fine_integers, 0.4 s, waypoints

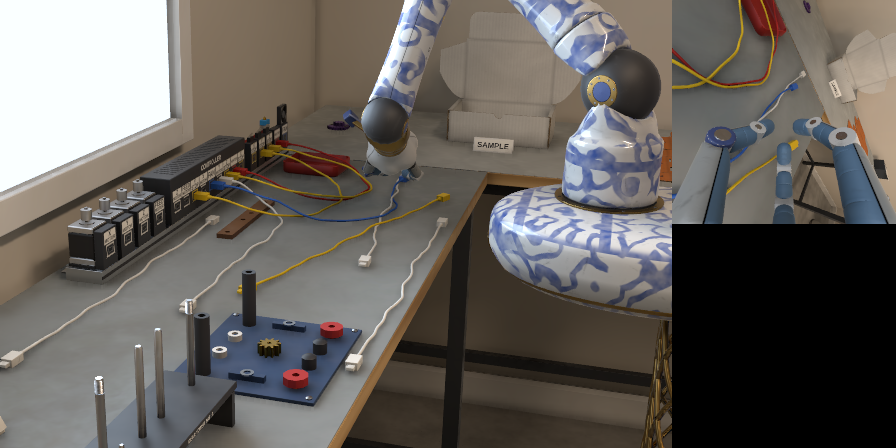R 437 -226 79, 10 -86 -51, -85 -34 40, 26, tips 0 -21 147, 18 10 147, -18 11 147. Base. Camera 70 1492 527, 26 -92 -31, -96 -27 2
43679,-22585,7870,19334,-10194,7060,2581,0,-2129,14672,1781,1012,14682,-1810,1053,14671,0,0,0

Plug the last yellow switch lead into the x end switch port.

37372,-26230,4454,17354,-13686,4249,2606,0,-2118,14669,1806,995,14694,-1799,1054,14675,10,-1,0
